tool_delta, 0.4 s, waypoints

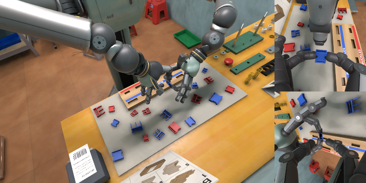R 52 465 377, 51 82 27, -74 58 -34, 22, tips 0 -20 145, 23 103 129, 0 19 147, -23 102 129. L 74 513 391, -70 61 -38, -47 2 88, 16, tips 0 19 128, 23 -79 145, 0 -15 130, -23 -79 145. Base. Camera 646, -10 80 59, 99 12 0

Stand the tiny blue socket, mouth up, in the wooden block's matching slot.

R500499503500501494501t500499501i500500500m500500500r500500500 L501500503500502498486t500492496i500500500m500513493r500500500 B500500500
